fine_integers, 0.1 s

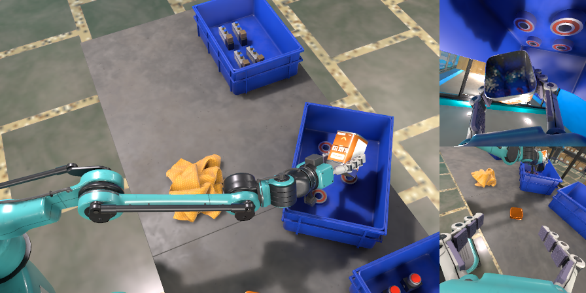R 494 -315 1076, 52 67 -53, 78 -63 -2, 116. L 1006 68 1011, 91 28 -31, -41 75 -52, 68. Camera 499 -466 2035, 15 55 -82, 94 -34 -5
49359,-31465,107613,-21856,-10292,-12031,11600,100621,6763,101111,-8012,17121,-1919,6818

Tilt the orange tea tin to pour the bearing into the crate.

49356,-31466,107618,-21855,-10303,-12041,11598,100099,7557,102746,-8980,17107,-2464,6010
